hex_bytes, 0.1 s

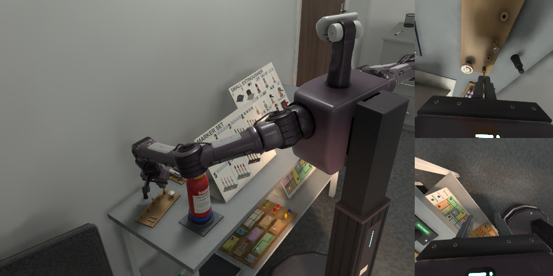R 695 1036 1659, 1 100 0, 36 -1 -93, 48. L -262 1022 1228, 14 91 40, -95 0 32, 3. Base. Camera 1084, -4 54 84, 100 7 0

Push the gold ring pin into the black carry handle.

7F47C37E58008008009147F77FF7E5800800800FFF800800800
